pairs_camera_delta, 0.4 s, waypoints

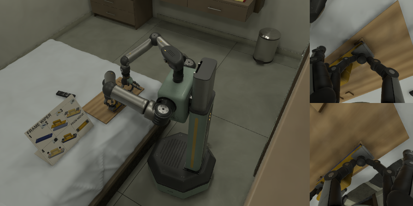R -219 -102 2315, 3 70 72, 96 -23 18, 22, tips 0 -21 145, 23 98 133, 0 18 146, -23 98 133. L -334 15 2210, 3 68 73, -98 18 -13, 23, tips 0 22 145, 23 -88 139, 0 -19 147, -23 -90 140. Base. Camera 1648, -3 -70 -72

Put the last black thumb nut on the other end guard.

R: position x=+0 y=+0 z=+0 rotation rx=+1.3 ry=+20.3 rz=+21.0 grip=-16 thumb thumb_x=+0 thumb_y=+7 thumb_z=-2 index index_x=+0 index_y=-12 index_z=+8 middle middle_x=+0 middle_y=-7 middle_z=-2 ring ring_x=+0 ring_y=-7 ring_z=+5 | L: position x=-1 y=+0 z=+0 rotation rx=+0.0 ry=+20.9 rz=+22.0 grip=-16 thumb thumb_x=+0 thumb_y=-3 thumb_z=-2 index index_x=+0 index_y=-4 index_z=-3 middle middle_x=+0 middle_y=+6 middle_z=-3 ring ring_x=+0 ring_y=-8 ring_z=-6 | base forward=+0 left=+0 turn_left=+0.0
